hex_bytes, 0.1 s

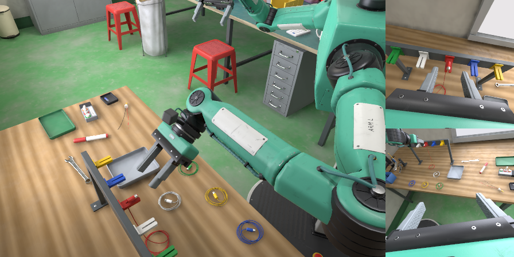R 56 382 1060, -41 59 -69, -84 7 54, 110. L -109 511 422, -65 60 -47, -59 0 81, 50. Camera 785, -1 66 75, 100 1 0

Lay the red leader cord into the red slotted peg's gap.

8008008008008008000007EC8037A48008008008BF
